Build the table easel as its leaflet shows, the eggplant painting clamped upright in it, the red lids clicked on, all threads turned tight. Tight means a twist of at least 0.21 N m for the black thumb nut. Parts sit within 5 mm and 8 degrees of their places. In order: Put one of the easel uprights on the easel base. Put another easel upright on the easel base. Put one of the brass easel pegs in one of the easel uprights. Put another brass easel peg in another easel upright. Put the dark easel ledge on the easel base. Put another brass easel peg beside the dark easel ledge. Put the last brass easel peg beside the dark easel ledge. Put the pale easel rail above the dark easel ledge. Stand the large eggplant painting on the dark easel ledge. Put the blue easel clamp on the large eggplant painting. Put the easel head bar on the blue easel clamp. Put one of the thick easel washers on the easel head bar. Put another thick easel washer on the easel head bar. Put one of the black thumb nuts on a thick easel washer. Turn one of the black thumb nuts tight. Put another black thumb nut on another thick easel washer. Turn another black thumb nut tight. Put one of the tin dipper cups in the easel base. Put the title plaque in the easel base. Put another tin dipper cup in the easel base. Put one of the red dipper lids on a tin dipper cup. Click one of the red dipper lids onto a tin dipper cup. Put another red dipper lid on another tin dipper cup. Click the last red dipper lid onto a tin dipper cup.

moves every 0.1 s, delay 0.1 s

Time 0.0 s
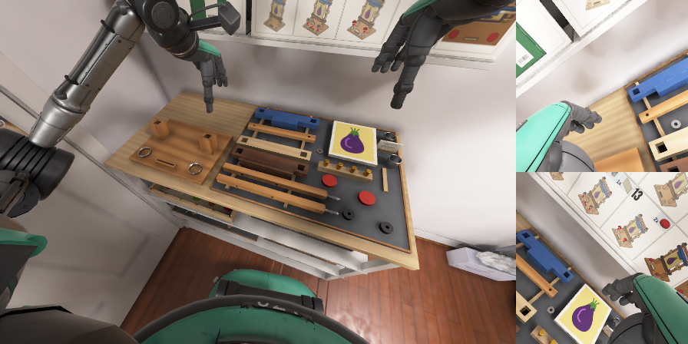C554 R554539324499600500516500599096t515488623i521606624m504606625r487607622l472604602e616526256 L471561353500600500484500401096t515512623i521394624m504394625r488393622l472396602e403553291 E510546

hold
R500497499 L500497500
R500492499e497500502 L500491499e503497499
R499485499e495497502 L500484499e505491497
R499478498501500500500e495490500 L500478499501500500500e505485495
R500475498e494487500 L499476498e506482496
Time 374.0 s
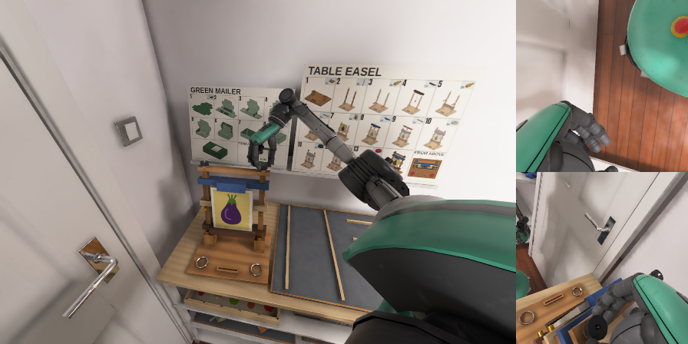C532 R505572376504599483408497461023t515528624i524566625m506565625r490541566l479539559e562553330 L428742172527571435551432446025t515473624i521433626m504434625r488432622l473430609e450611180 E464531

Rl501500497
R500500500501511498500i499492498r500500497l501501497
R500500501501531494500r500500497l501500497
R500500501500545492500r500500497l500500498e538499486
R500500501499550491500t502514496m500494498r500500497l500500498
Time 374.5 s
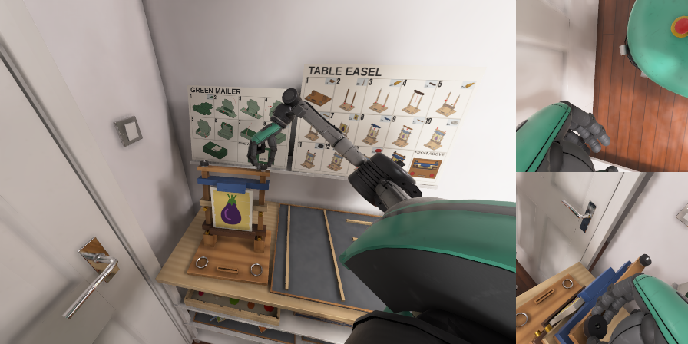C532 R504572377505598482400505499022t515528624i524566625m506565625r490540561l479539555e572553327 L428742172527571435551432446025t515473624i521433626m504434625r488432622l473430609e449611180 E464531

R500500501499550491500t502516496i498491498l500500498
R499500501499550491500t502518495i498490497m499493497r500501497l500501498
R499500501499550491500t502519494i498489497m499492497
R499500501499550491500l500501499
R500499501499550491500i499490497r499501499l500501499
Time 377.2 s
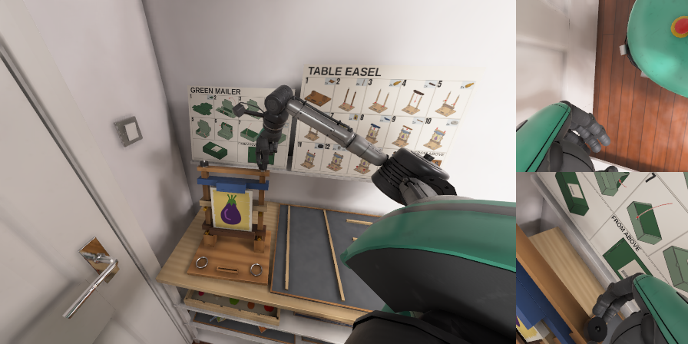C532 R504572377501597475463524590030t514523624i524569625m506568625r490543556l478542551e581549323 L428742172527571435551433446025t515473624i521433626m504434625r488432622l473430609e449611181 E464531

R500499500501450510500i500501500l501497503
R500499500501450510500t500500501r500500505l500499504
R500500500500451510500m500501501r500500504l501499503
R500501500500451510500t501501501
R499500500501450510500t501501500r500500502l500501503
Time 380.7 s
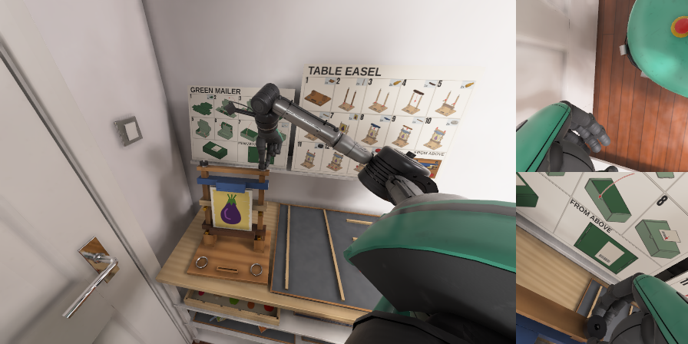C532 R504572376495597475529525592021t514528624i524565625m506564625r490542556l478542551e571549328 L428742172527571435551432446025t515473624i521433626m504434625r488432622l473430609e450611180 E464531

hold
Rt503515496i499493498m500494498r500501500
Rt501505499i500497499m500498499
Rt500499500i500501500m500501500r500499500
Rt500499500r500499500
Rt500499500i500502500m500502500
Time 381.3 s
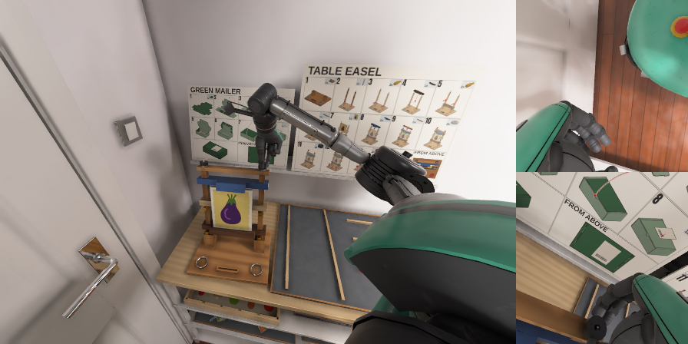C532 R504572377495597476529525592025t514525625i524566625m506565625r490542556l478542551e570549328 L428742172527571435551432446025t515473624i521433626m504434625r488432622l473430609e450611180 E464531

Rt500499500i500503500m500503500
Rt500499499m500503500
R500500500
Rt501499499
hold
R500500500499496501500
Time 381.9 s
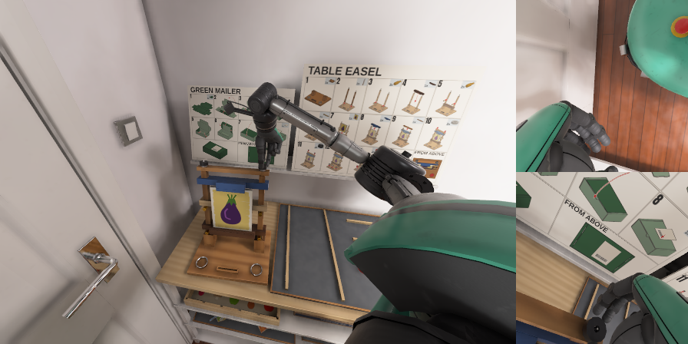C532 R504572377495597475529525592031t514523624i524569625m506568625r490542556l478542551e570549328 L428742172527571435551432446025t515473624i521433626m504434625r488432622l473430609e450611180 E464531

R500500500500479504500t500501501
R500500500501461507500m500501500r500500503l501498502
R501500500501452509500r500499504l500499503
R501500500501450510500t501501500l501498505
R500500500501450510500r500499506l500499504
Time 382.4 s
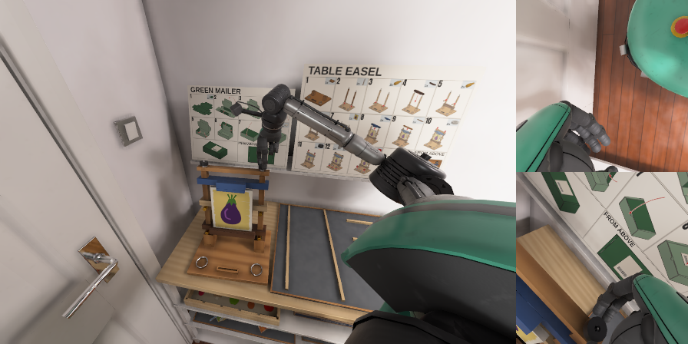C532 R504572377500597474471525593030t514524625i524569625m506569625r490541560l478541553e580549323 L428742172527571435551432446025t515473624i521433626m504434625r488432622l473430609e450611180 E464531

R499499500501450510500m501501500
R499499500501451510500r500500504l500500502
R499500501501451510500l500500502e489504506
R500500500501450510500r500500501
R500500500501450510500r500500501
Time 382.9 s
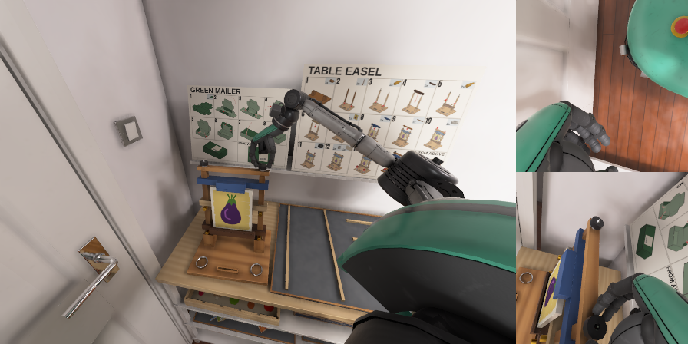C532 R504572377504598479406511532030t515524624i524569625m507570625r490540565l478540558e577551324 L428742172527571435551432446025t515473624i521433626m504434625r488432622l473430609e450611180 E464531

R500500500501450509500l501500501
R500500500501454508500
R499500499501471505500
Rl500499501
R501499500500499500500
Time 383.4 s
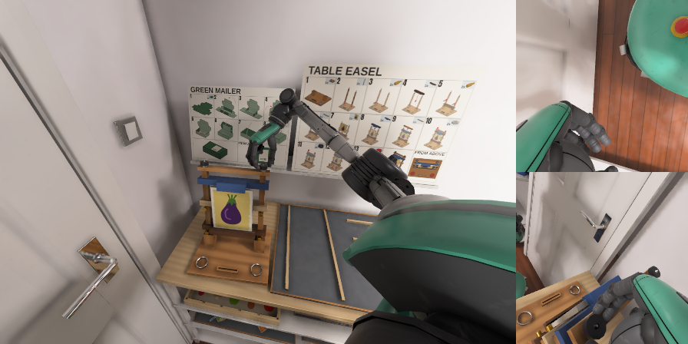C532 R504572377504599484408497461030t515524624i524569625m507570625r490540566l479540559e563552330 L428742171527571435551432446025t515473624i521433626m504434625r488432622l473430609e450611180 E464531

R502499500500500500500
hold
Rt500503500i500497500m500497500
R499500500t500505500i500495500m500495500
Ri500495500m500495500
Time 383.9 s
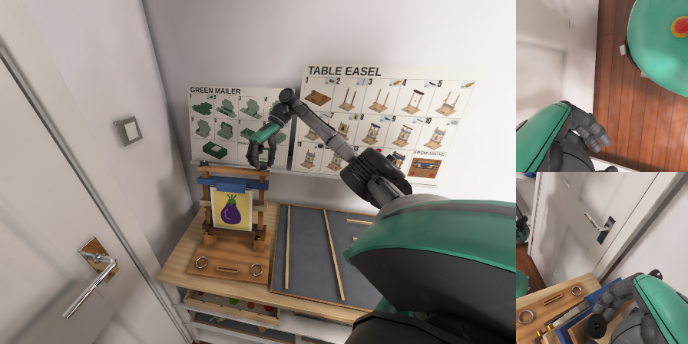C532 R504572377504599484408497461028t515526624i524568625m507568625r490540566l479539560e563552330 L428742172527571435551432446025t515473624i521433626m504434625r488432622l473430609e450611180 E464531

Rt500499500i499500500m500495500
Rt500502500i499498500m500499500
Rt501510498i499495499m499497499r500500499l500500499
Rt501518495i499491497m499494497r500500497l501500497
Rt502522493i499489497m499491496
R500500500500503499500r500500497l501501497
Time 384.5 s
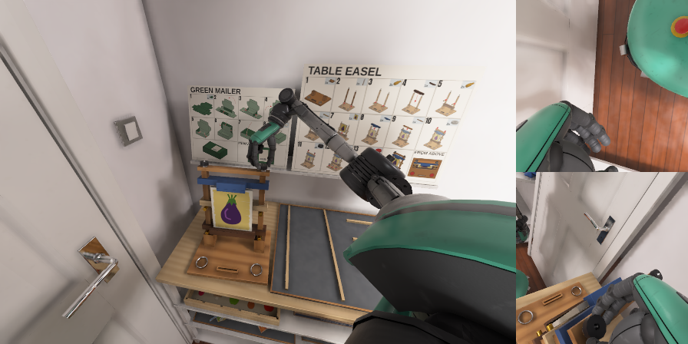C532 R504572377504599484408497461022t514528624i524566625m506564625r490540564l479539558e563552330 L428742172527571435551432446025t515473624i521433626m504434625r488432622l473430609e450611180 E464531

R500500500500521496500i499488497m500491497r500500497l501500497
R501500500500539493500t502514497i499491498m500494498r500500497l501500498
R502500499499548491500t502515496m500494498r500500497l500500498e541494484
R501500499499549491500t502517495i498490497m500493497r500500497l500500498
R500500499499550491500t503520494i498489497m500492497l500500498
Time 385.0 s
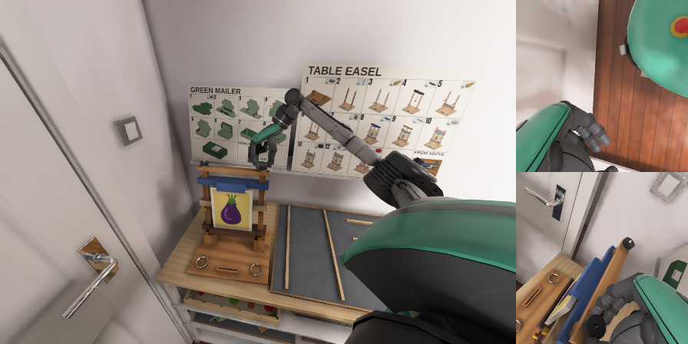C532 R504572377505598479404510526022t514528624i525566626m506564625r490540559l479539554e578550324 L428742172527571435551432446025t515473624i521433626m504434625r488432622l473430609e449611180 E464531

R500500500500550491500m500491497r500501498l500501498
R500500500500550491500
R499500500499550491500r500501499
R499500500499550491500
R499500501499550491500t504521494r499501499l500501499
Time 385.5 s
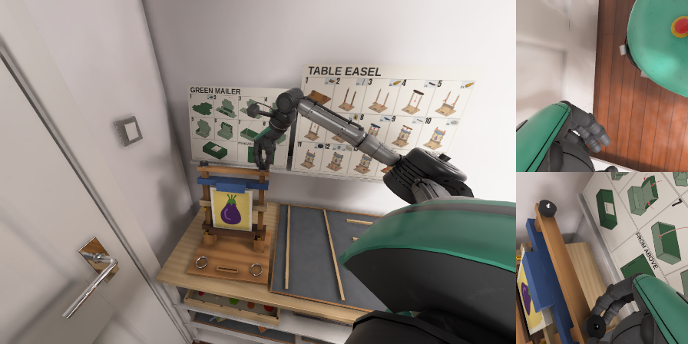C532 R504572376499597475466524591022t514528624i525565626m506564625r491541557l479540552e581548323 L428742172527571435551433446025t515473624i521433626m504434625r488432622l473430609e449611180 E464531

R500500501499550491500
R499499500499546491500
R499499500499529494500t505521493r500501499l500501499
R499499501499511497500
hold
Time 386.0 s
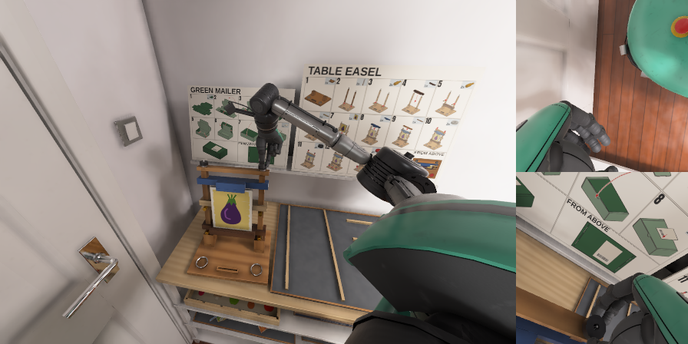C532 R505572376495597475529525592022t515528624i524565626m506563625r490542556l478542551e571550328 L428742172527571435551432446025t515473624i521433626m504434625r488432622l473430609e450611180 E464531

hold
Rt503516495i498492497m500494497r500501500
Rt500505499i499497499m500498499
Rt499500500i500501500m500501500r500499500
Rt500499500m500502500r500499500
Rt500499500i500502500m500502500
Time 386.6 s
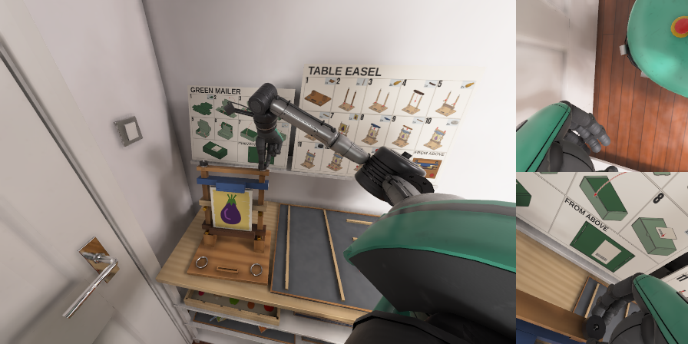C532 R504572376495597475529526592025t515526625i524566626m507564625r490542556l478542550e570550328 L428742172527571435551432446025t515473624i521433626m504434625r488432622l473430609e450611180 E464531

R500500500t500499500i500503500m500503500
Rt500497499i500504500m500504500
Rm500503500
hold
Rt500501500m500501500r500499502l501498502
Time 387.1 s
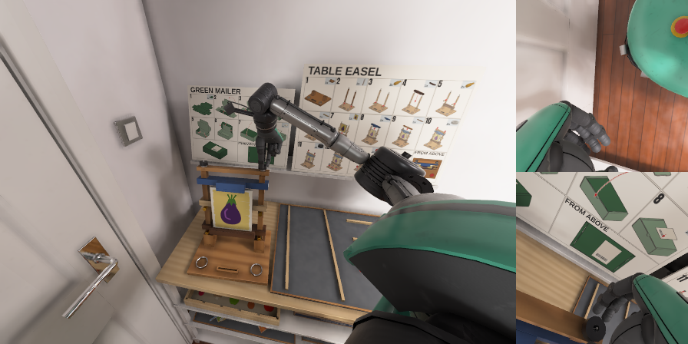C532 R504572376495597474529526592033t514522624i524571626m507569625r490542556l478542550e570550328 L428742172527571435551432446025t515473624i521433626m504434625r488432622l473430609e450611180 E464531

R500500500500496501500i500499500r500499506l501498505
R500500500500479504500r500499505l500499504e516495494
R500500500501461507500l500499503
R500500499501452509500r500500502
R500500499501450510500r500500502l500500502
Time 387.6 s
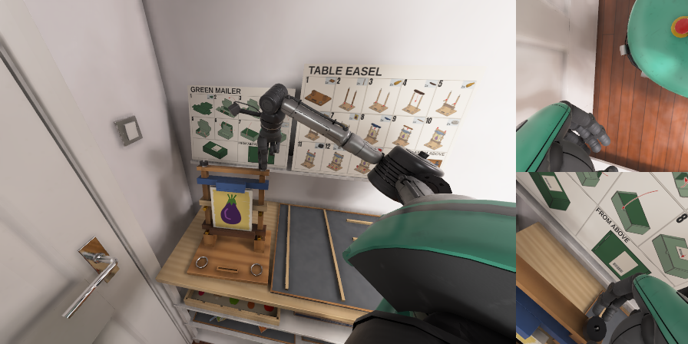C532 R504572376499597474480525595031t515524624i524570626m507570625r490540562l478539555e579548324 L428742172527571435551432446025t515473624i521433626m504434625r488432622l473430609e450611180 E464531

R500500500501450510500r500500502l500500502
R500500501501450510500i499500500r500500502
R500500501501451510500r500500502l501500502
R500499500501451510500r500500502
R500499500501450510500
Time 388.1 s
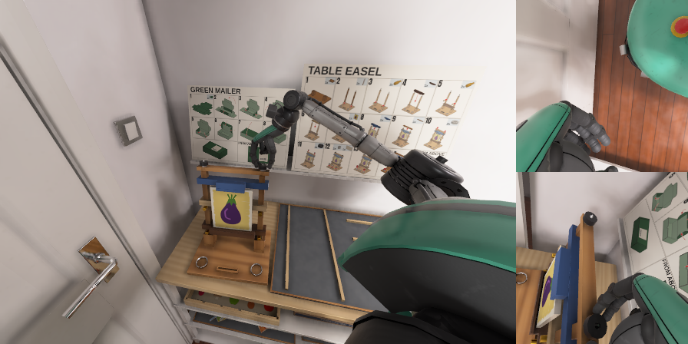C532 R505572376504597478409513540031t515524624i523570626m507570625r490540565l479539558e580550323 L428742172527571435551432446025t515473624i521433626m504434625r488432622l473430609e450611180 E464531

R499500500501450510500l500500501
R499500500501450509500
R500500500501454509500
R500500499501471506500
hold
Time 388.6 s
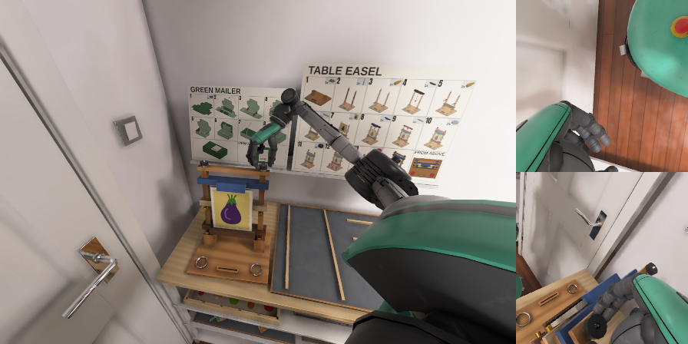C532 R504572376503599484408496462031t515524624i523570626m507570625r490540566l479539559e564552329 L428742171527571435551432446025t515473624i521433626m504434625r488432622l473430609e450611180 E464531

hold
R501499500500500499500
hold
hold
Rt500502500i500496500m500497500
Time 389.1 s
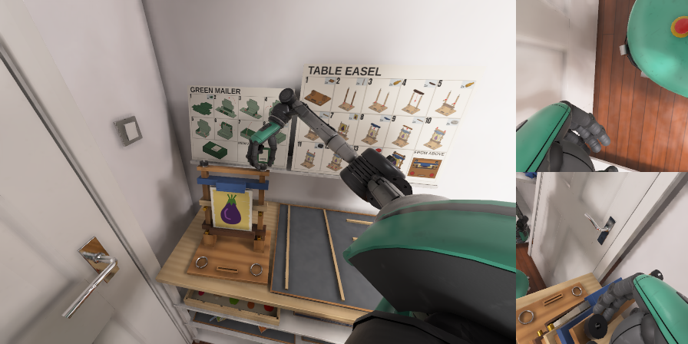C532 R504572377504599484408497461031t515524624i523570626m507570625r490540566l479539559e563552330 L428742172527571435551432446025t515473624i521433626m504434625r488432622l473430609e450611180 E464531

Rt500504500i500494500m500495500
Rt500504500i500494500m500495500
Rt500504500i500500499m500495500
Rt501503499i500496499m500498499
Rt501511497i499492498m499496498r500500498l500500498
Rt501514496i499491498m499494497r500500497
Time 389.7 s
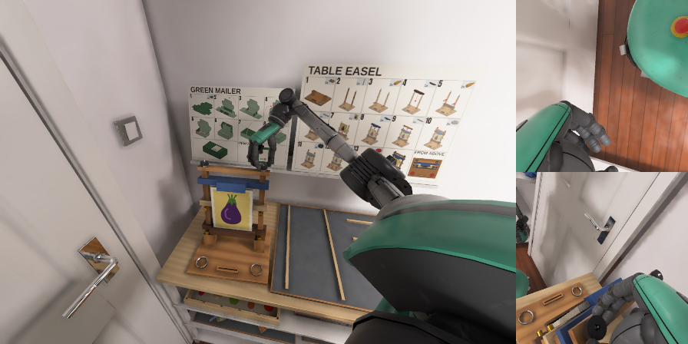C532 R504572376504599484408497461024t515527624i524566626m506565625r490540565l479539559e563552330 L428742172527571435551432446025t515473624i521433626m504434625r488432622l473430609e450611180 E464531

Rl501500497
R500500500500504500500i499491498m500494498r500500497
R499500501500521496500r500500497l501501498e521498493
R498501501500539492500t502513497l500500498
R499501500499548491500t502515496m500493497r500500497l500500498
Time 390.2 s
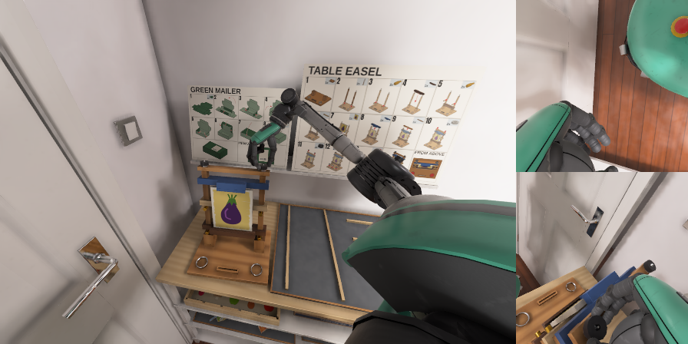C532 R504572377505598482401503490023t514527624i524564626m506565625r490540561l479540555e571552327 L428742172527571435551432446025t515473624i521433626m504434625r488432622l473430609e450611180 E464531

R500501501499550491500t502516495l500500498
R500501501499550491500t503518495i498491497m500492497r500501497l500501498
R499500501499549491500t503520494i498490497l500501498
R499500500499549491500
R499500500499550491500t504520494m499492497r499501499l500501499
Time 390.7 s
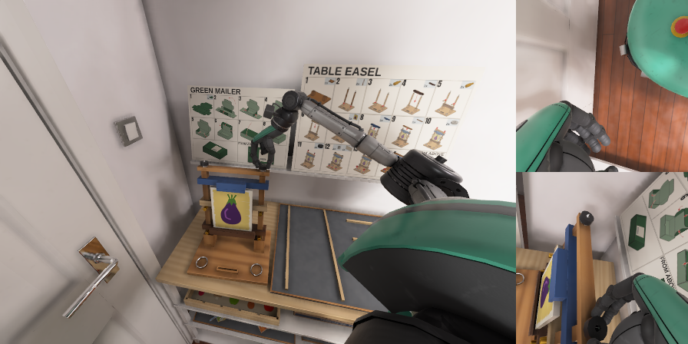C532 R504572377502597476433520572022t513527624i524564625m507564625r491541557l479541552e582548322 L428742172527571435551433446025t515473624i521433626m504434625r488432622l473430609e449611180 E464531

R500500501499550491500l500501499
R500499501499550491500
R499500500499550490500r500501499e473501514
R499499500499547491500
R499499500499529494500
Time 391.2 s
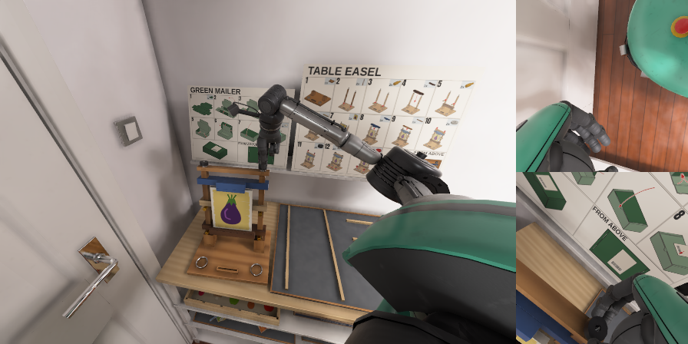C532 R504572376495597475520526595022t513527624i524564625m506564625r490542556l478542551e572549327 L428742172527571435551432446025t515473624i521433626m504434625r488432622l473430609e449611180 E464531

R499499500499511497500
hold
hold
Rt504515496i499493498m500494498
Rt501505499i500497499m500498499
Rt500499500i500501500m500501500
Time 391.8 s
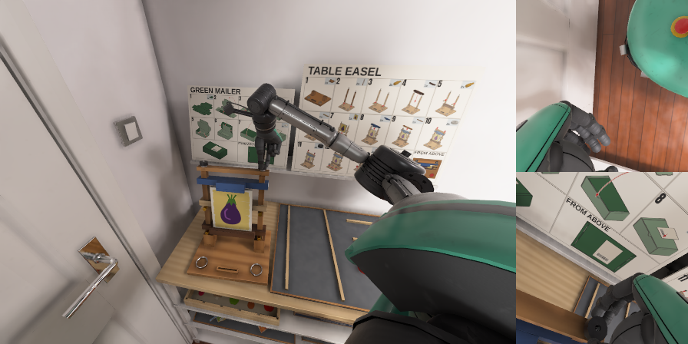C532 R504572376495597474529526592025t513525624i524565626m506566625r490543556l478542551e570549328 L428742172527571435551432446025t515473624i521433626m504434625r488432622l473430609e449611180 E464531

Rt500499500i500501500m500501500
Rt500499500i500502500m500502500
Rt500498500i500502500m500502500
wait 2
R500500500500496501500t501500500i500503500m500501500r500498503l500500502
R500500500500479504500m500502500r500498506l500499504
R500501500501461507500t501501500r500498506
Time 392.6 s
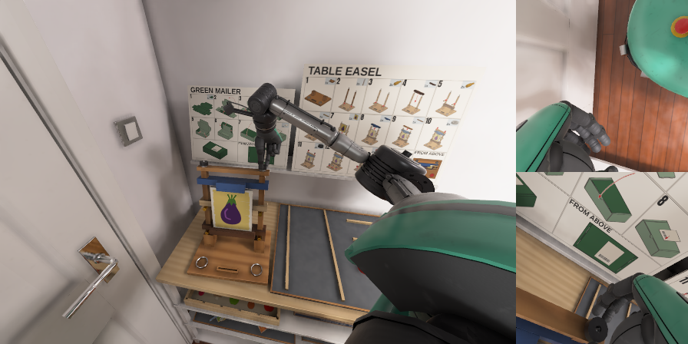C532 R504572376496596474516527595031t514524624i524569626m506569625r490541559l478541553e572549327 L428742172527571435551432446025t515473624i521433626m504434625r488432622l473430609e450611180 E464531

R501500500501452509500r500500503l501498505
R501500500501450510500r500500502
R500500500501450510500t501500500r500500502
R499500500501451510500r500500502l500500502
R499499501501451510500r500500502
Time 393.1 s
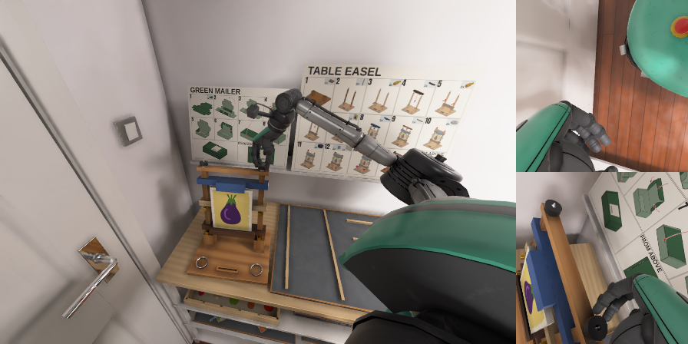C532 R504572376503597476431520570031t515524624i524570626m506570625r490540564l479539558e582549322 L428742172527571435551432446025t515473624i521433626m504434625r488432622l473430609e449611180 E464531

R500499501501450510500r500500502l500500501e490504505
R500500500501450510500
R500500500501451510500
R500501500501451509500
R500499500501454509500
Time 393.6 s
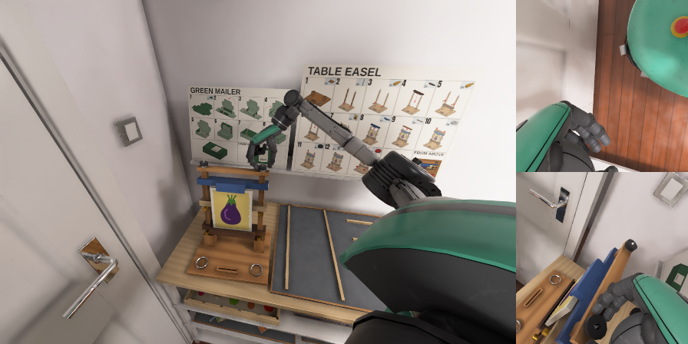C532 R504572377504598482401502486031t515524624i524570626m506570625r490540566l478539559e570552328 L428742172527571435551433446025t515473624i521433626m504434625r488432622l473430609e449611181 E464531

R499499499501470506500
hold
hold
hold
hold
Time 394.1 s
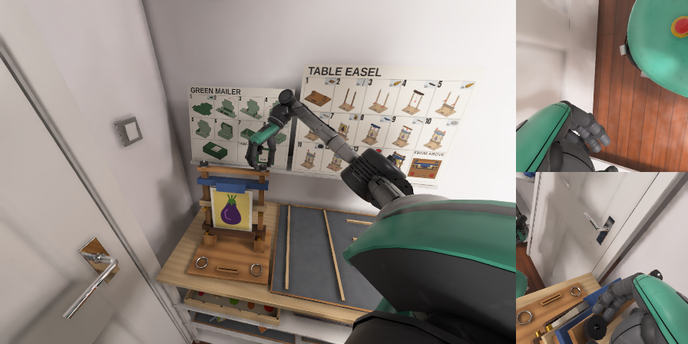C532 R504572377503599484408497461031t515524624i524570626m506570625r490540566l478539559e563552330 L428742172527571435551432446025t515473624i521433626m504434625r488432622l473430609e449611181 E464531

hold
Rt500504500i499494500m500495500
hold
Ri500494499m500495500
Rt500499500i500499499m500495500
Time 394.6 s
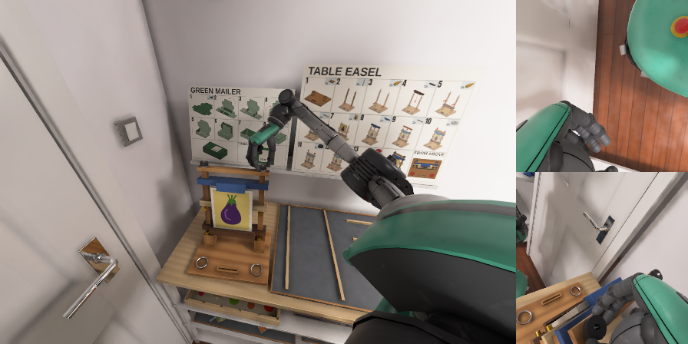C532 R504572377503599484408497461025t515526624i524567626m506565625r490540566l478539559e563552330 L428742172527571435551432446025t515473624i521433626m504434625r488432622l473430609e449611181 E464531

Rm500495500
Rt500504499i499496499m500499499
Rt501512498i499493499m500497498r500500498l501500498
Rt501513497r500500497
R500500501499511498500t501514497i499493498m500496498l501500497
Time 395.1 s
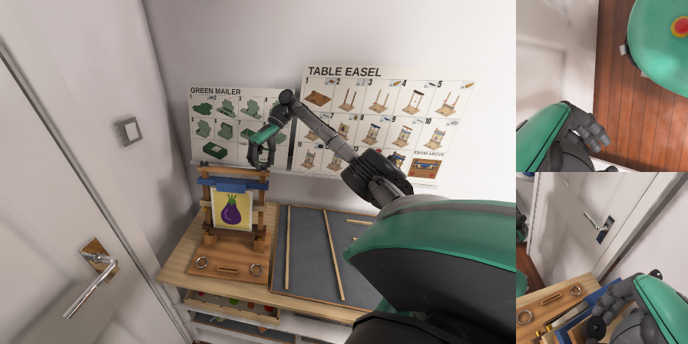C532 R504572377503599484408497461023t515527624i524566626m506563625r490540564l479539558e563552330 L428742172527571435551432446025t515473624i521433626m504434625r488432622l473430609e449611181 E464531

R500500501499530494500i499492498m500495498r500500497
R500500501499544491500t501514497i499491498m500495498r500500497l500500498e537498486
R501500500499549491500t502513497r500500497l500500498
R500500500499550491500t503513497r500500497l500500498
R499500500499550491500t504515496i498490497m500494498l500501498
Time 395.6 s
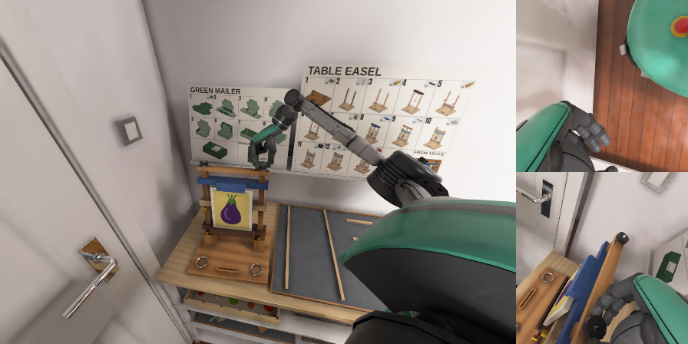C532 R504572377504598478407512535021t513528624i524565626m506563624r490540560l479540554e579550324 L428742172527571435551433446025t515473624i521433626m504434625r488432622l473430609e449611180 E464531

R499500500499550491500t505518495i498490497m500493498r500501497l500501498
R500500500499549491500t505520494i498489497l500501498
R500499500499549491500m499493497
R499499500499550491500t506520494r499501499l500501499
R499499501499550491500l500501499e478501512
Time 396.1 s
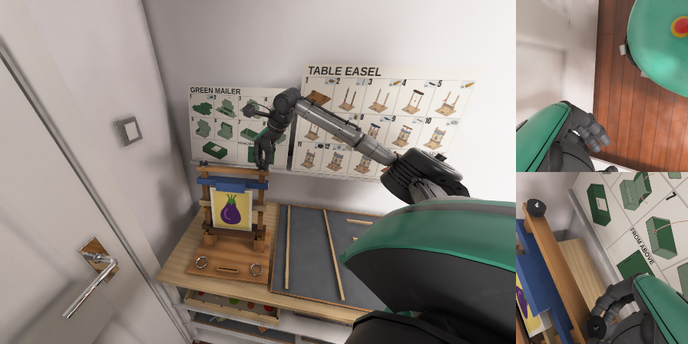C532 R504572377498597474474524594021t513528624i524565626m506562625r490541557l478541552e580548324 L428742172527571435551432446025t515473624i521433626m504434625r488432622l473430609e449611180 E464531

R499499501498550491500
R499499500499539492500r500502499
R499499500499520495500
hold
hold
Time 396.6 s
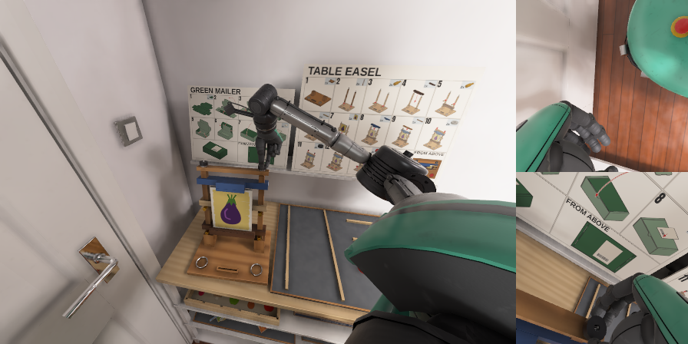C532 R504572376495597475529526592020t513528624i524565626m505562624r490543556l478542551e571549328 L428742172527571435551432446025t515473624i521433626m504434625r488432622l473430609e449611180 E464531

Rt505515496i498491498m500495499
Rt502505499i499497499m500498499
Rt500499500i500501500m500501500
Rt500499500i500501500m500501500
Rt500499500i500502500m500502500
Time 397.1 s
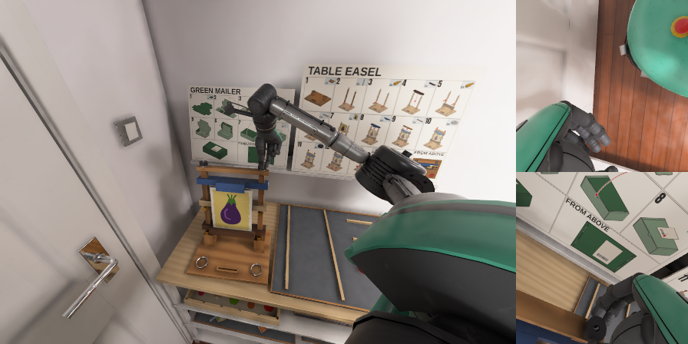C532 R504572377495597474529526592024t513525624i524566626m505563625r490543556l478542551e570549328 L428742172527571435551432446025t515473624i521433626m504434625r488432622l473430609e449611180 E464531

Rt500498500i500503500m500503500
Rt501497500i500504500m500504500
hold
Rt501500500m500503500r500498502l500499502
Rt501501500r500499504l500499503
R500500500500496501500t501501500m501502500r500497504l501498506
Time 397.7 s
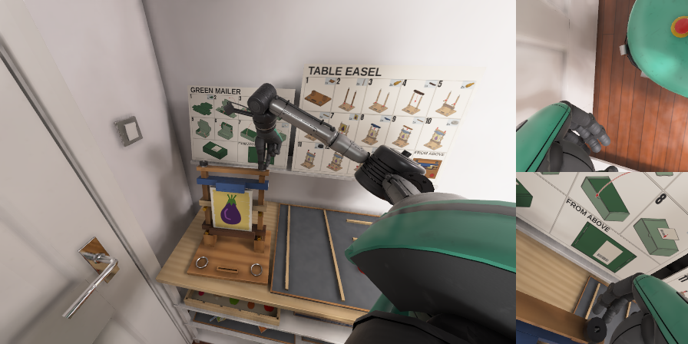C532 R504572377495596474529526592031t513523624i524570626m505568625r490542557l478541552e570549328 L428742172527571435551432446025t515473624i521433626m504434625r488432622l473430609e449611180 E464531

R500500500501479504500r500499506l500499504
R500500500501461507500t501500500i499499499r500500504l500500503
R500500500501452509500r500500504l500500502
R500500500501450510500
R500499500501450510500r500500502
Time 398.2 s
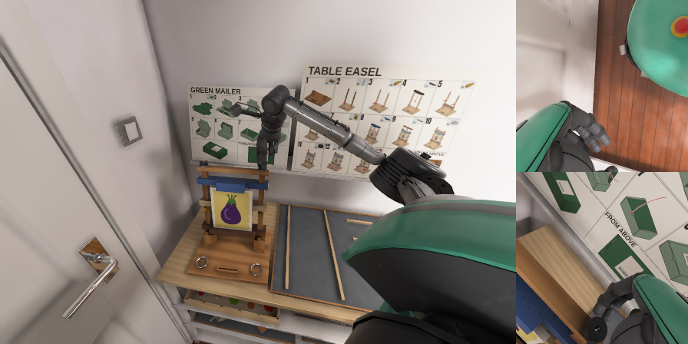C532 R504572377500597474471525593031t515524624i523569625m506569625r490540564l478540558e580548323 L428742172527571435551432446025t515473624i521433626m504434625r488432622l473430609e449611180 E464531

R500499500501451510500l501500501e509497495
R500500501501451510500r500500501
R500500501501450510500
R499500500501450510500l500499501
R500500500501450510500
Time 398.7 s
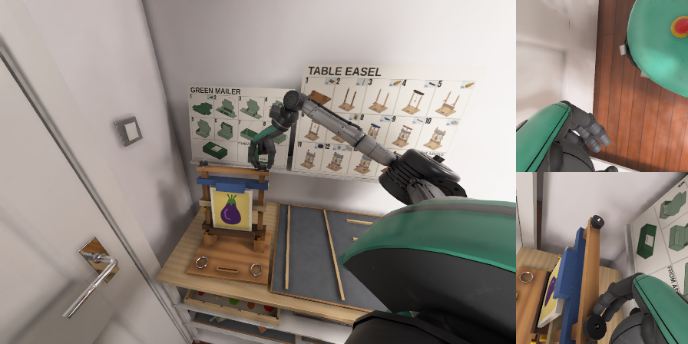C532 R504572377504598479406511531031t515524624i523569625m506569625r490540566l479540559e577550325 L428742172527571435551432446025t515473624i521433626m504434625r488432622l473430609e449611180 E464531

R500499500501451509500
R500500499501454508500
R499500499501471505500
R499500500500489502500
hold
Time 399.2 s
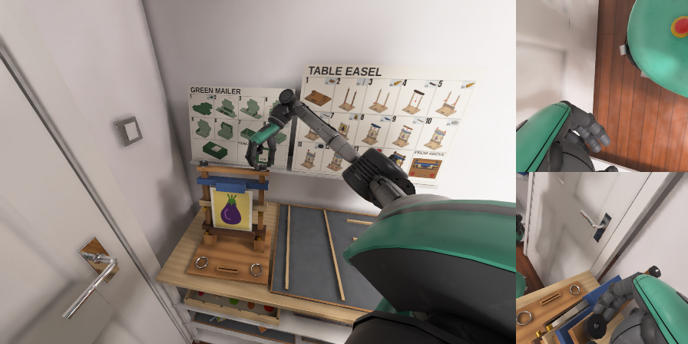C532 R504572377504599484408497461031t515524624i523569625m506569625r490540566l478539560e563551330 L428742172527571435551432446025t515473624i521433626m504434625r488432622l473430609e450611180 E464531

hold
Rt500503500i500498500m500498500
Rt500505500i500496500m500496500
Rt500505500
Rt500505500i500501500m500496500
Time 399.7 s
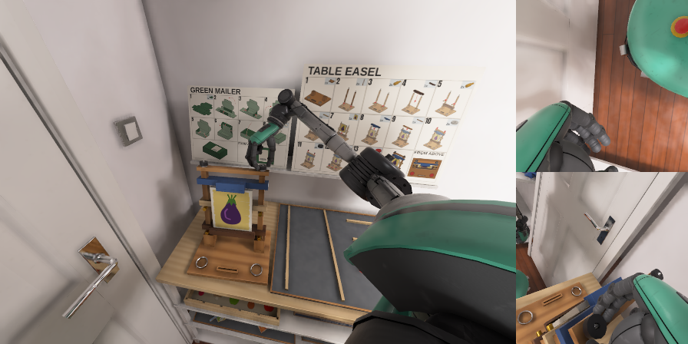C532 R504572377504599484408497461025t515527624i523567625m506567625r490540566l478539560e563551330 L428742172527571435551432446025t515473624i521433626m504434625r488432622l473430609e449611180 E464531

Rt500500499m500496500
Rm500496500
Rt500505499i500498500m500499500
Rt501513497i500494499m500497498r500500498l501501498
R501500499500503499500r500500497
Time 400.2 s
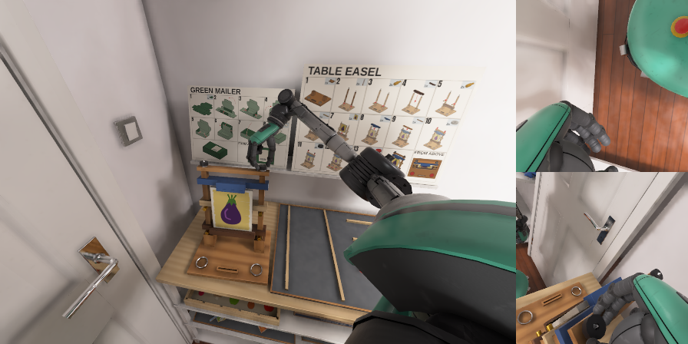C532 R504572377504599484408497461023t515528624i523568625m506564625r490540566l478539560e563551330 L428742172527571435551432446025t515473624i521433626m504434625r488432622l473430609e449611180 E464531

R501500499500521496500t501512497m500496498l501500497
R501499499500540492500t502513497i499494499m499494498r500500497l501500498
R501499499500548491500t503514497r500500497l500500498e540493485
R500499499499549491500i499493498r500500497l500500498
R500500500499550492500t503516495i499492497m500493497r500500497l500500498
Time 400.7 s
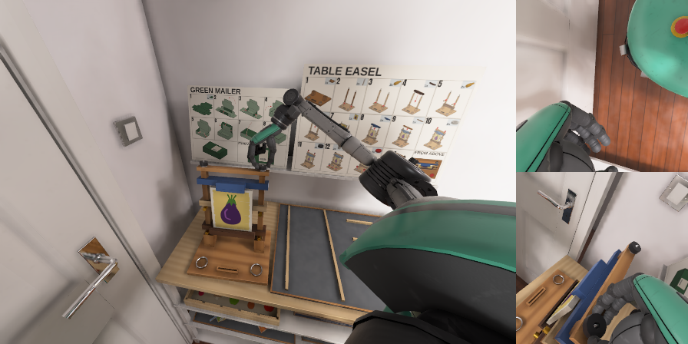C532 R504572377505598480402509517021t514530624i524567625m506564625r490540561l479540556e578550324 L428742172527571435551432446025t515473624i521433626m504434625r488432622l473430609e449611180 E464531

R499500500499550491500t503517494i499491497m500492496l500501498
R499499500499550491500t504519494m500492497r500501497l500501498
R499499500499550491500i498491498l500501498
R499499500499550491500l500501498
R499499501499550491500r500501499
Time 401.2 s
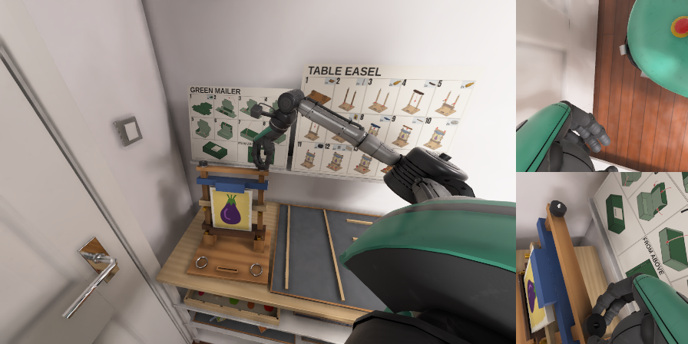C532 R504572376500597474457523587020t514530624i524567625m506563625r490541557l478541552e581548323 L428742172527571435551433446025t515473624i521433626m504434625r488432622l473430609e449611180 E464531

R499499501499550491500
R499499500499547491500
R499499501499529493500r499501499
R499499501499511497500
Re499495501
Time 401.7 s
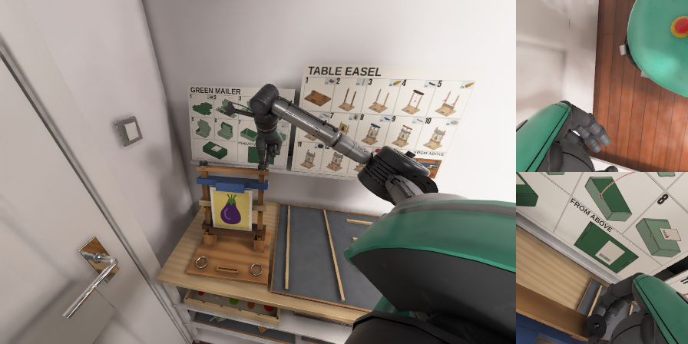C532 R504572376495597475529526592020t513530624i523566625m506563625r490542556l478541551e571549328 L428742172527571435551432446025t515473624i521433626m504434625r488432622l473430609e450611180 E464531

hold
hold
Rt504514496i499493498m500494498r500501500
Rt501505499i500498499m500498499
Rt500499500i500501500m500501500r500499500
Rt500499500i500501500r500499500
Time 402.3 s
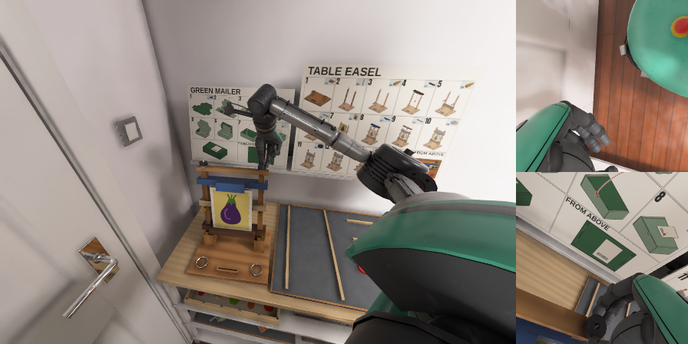C532 R504572376495597475529526592022t513529624i524567625m506564625r490542556l478541551e571548328 L428742172527571435551432446025t515473624i521433626m504434625r488432622l473430609e449611180 E464531

Rt500499500i500502500m500502500
Rt501499500i500503500m500503500
Rt501498500m500503500
Ri499500500
R500499500500496500500i500498500
